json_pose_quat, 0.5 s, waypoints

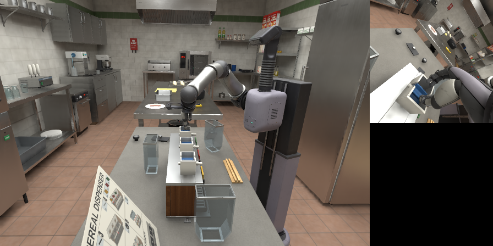R 485 -35 224, -2 -4 -100, -39 -92 4, 30, tips 12 18 104, 20 60 105, 5 61 106, -8 34 55. Base. Camera 859 824 563, -38 -87 -33, -92 39 2
{"arm": {"position": [0.485, -0.035, 0.224], "rotation": [0.021, 0.979, -0.201, -0.008], "gripper": 0.030, "thumb": [0.012, 0.018, 0.104], "index": [0.020, 0.060, 0.105], "middle": [0.005, 0.061, 0.106], "ring": [-0.008, 0.034, 0.055]}, "base": [0.000, 0.000, 0.000]}

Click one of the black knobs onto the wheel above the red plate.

{"arm": {"position": [0.485, -0.035, 0.236], "ring": [-0.008, 0.034, 0.056]}}
